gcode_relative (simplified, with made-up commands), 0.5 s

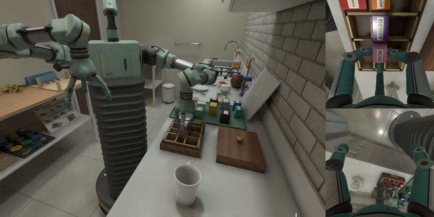R 422 -121 283, 0 0 -100, -70 71 0, 142, tips 0 -82 146, 71 41 146, -71 41 146. L 436 290 96, -2 2 -100, 7 100 2, 32, tips 0 26 146, 21 -12 146, -19 -10 146. Base. Camera 1082 -7 533, -86 25 -44, 27 96 1

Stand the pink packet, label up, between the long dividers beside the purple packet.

T1 G91 G1 X0.0 Y0.0 Z0.0 A0.0 B0.0 C0.0 S141.6
T2 G91 G1 X0.0 Y0.0 Z-12.5 A0.0 B0.0 C0.0 S17.1
